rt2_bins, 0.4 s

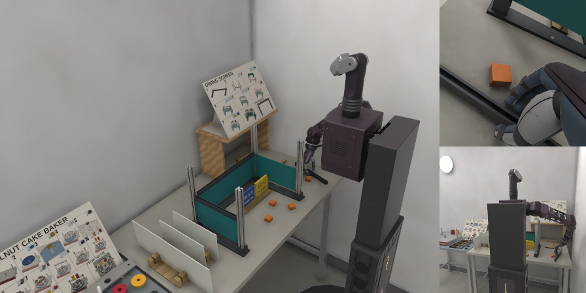R 369 -358 23, -25 -10 -96, 27 95 -17, 25, tips 12 20 105, 18 58 105, 3 58 105, -11 59 103, -23 60 92. Base. Camera -403 1174 1157, 59 -64 -50, -76 -65 -7

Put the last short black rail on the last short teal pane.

0 128 128 126 128 128 128 206 128 133 128 128 124 128 128 125 128 128 123 127 128 123 128 128 128 128
